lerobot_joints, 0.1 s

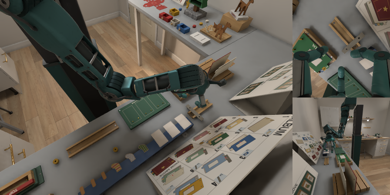R joints -59 20 98 40 -86 128, 246 443 83, -3 19 -98, 48 -86 -18, 59, tips 0 -47 152, 29 17 140, -28 16 139. Torso joints 727. Base. Camera 507 119 607, -53 21 -82, 37 93 -1
{"j1.pos": -58.6, "j2.pos": 20.2, "j3.pos": 98.3, "j4.pos": 40.3, "j5.pos": -86.3, "j6.pos": 127.6, "grip.pos": 40, "thumb_x.pos": 0.0, "thumb_y.pos": -46.6, "thumb_z.pos": 152.2, "index_x.pos": 29.4, "index_y.pos": 17.0, "index_z.pos": 139.8, "middle_x.pos": -28.0, "middle_y.pos": 16.2, "middle_z.pos": 138.8, "t1.pos": 726.7, "forward.pos": 0.0, "left.pos": 0.0, "turn_left.pos": 0.0}

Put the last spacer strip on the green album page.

{"j1.pos": -58.9, "j2.pos": 22.4, "j3.pos": 94.4, "j4.pos": 35.7, "j5.pos": -85.7, "j6.pos": 131.1, "grip.pos": 31, "thumb_x.pos": 0.0, "thumb_y.pos": -34.9, "thumb_z.pos": 140.2, "index_x.pos": 24.1, "index_y.pos": 13.6, "index_z.pos": 136.5, "middle_x.pos": -25.7, "middle_y.pos": 14.8, "middle_z.pos": 136.6, "t1.pos": 726.7, "forward.pos": -0.1, "left.pos": 0.0, "turn_left.pos": 0.0}
